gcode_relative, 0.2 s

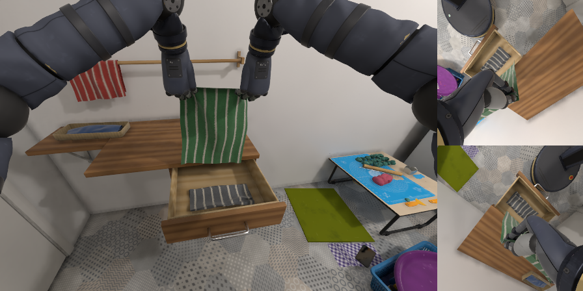R 652 -94 1088, 84 18 -51, -49 -11 -86, 0, tips 14 39 125, 21 48 125, 6 48 126, -12 47 122, -28 49 109. L 629 115 1098, 87 3 -48, 48 1 88, 0, tips 16 -42 125, 21 -52 126, 4 -46 125, -13 -47 122, -28 -49 109. Base. Head 0 33. Camera 140 0 1219, 84 0 -54, 0 -100 0

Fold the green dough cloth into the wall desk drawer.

T1 G91 G1 X-1.0 Y-0.7 Z-14.7 A-0.4 B2.5 C0.5 S0.0
T2 G91 G1 X-3.7 Y-0.6 Z-18.3 A-0.5 B3.0 C0.6 S0.1
